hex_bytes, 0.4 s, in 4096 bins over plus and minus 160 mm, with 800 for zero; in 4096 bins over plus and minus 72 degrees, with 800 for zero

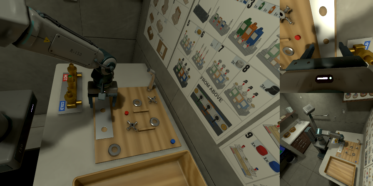R -73 495 396, 0 100 0, -97 0 -23, 85. Base. Camera 1432, 13 70 70, 98 -19 0

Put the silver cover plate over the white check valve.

8137F48FD8008008003AE800800800
